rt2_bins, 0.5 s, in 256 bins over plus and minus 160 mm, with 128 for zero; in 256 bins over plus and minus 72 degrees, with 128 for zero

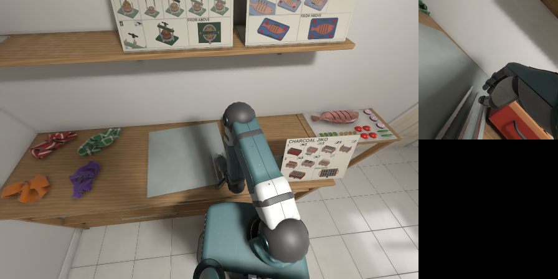R 428 173 109, 39 16 -91, 83 36 42, 17, tips 15 31 124, 21 62 126, 4 62 125. Base. Head 7 55. Camera 12 182 953, 57 7 -82, 12 -99 0

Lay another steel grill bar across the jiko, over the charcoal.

0 128 129 106 128 128 128 211 128 128 128 128 128 128 128 128 128 128 128 128 128 128
